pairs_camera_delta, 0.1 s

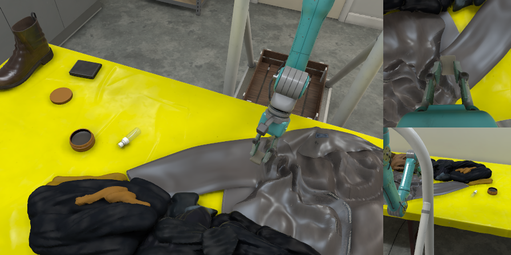R 206 78 924, -24 84 49, -81 -45 38, 29. Camera 894, 1 -63 -78

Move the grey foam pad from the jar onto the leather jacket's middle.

position x=+54 y=+9 z=-9 rotation rx=-0.2 ry=-2.0 rz=-2.3 grip=-1
